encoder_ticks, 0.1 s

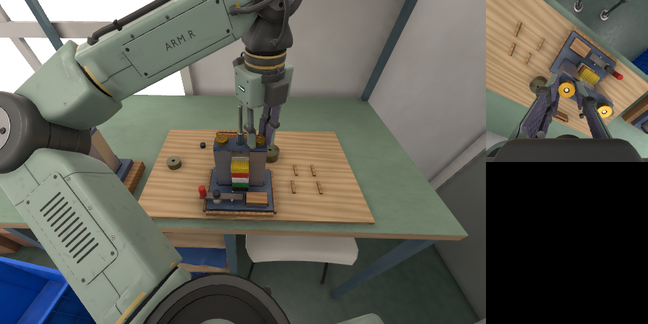R joints -37 110 56 115 -124 -109 76, 540 -156 178, 1 0 -100, -24 97 -1, 25. Torso joints 605. Base. Head -17 47. Camera 232 -24 454, 65 -20 -73, -30 -95 0
1625,3297,2685,3354,640,803,2915,25,605,0,0,2048,1850,2580

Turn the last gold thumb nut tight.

1622,3303,2686,3353,636,807,2885,40,605,0,0,2048,1850,2580
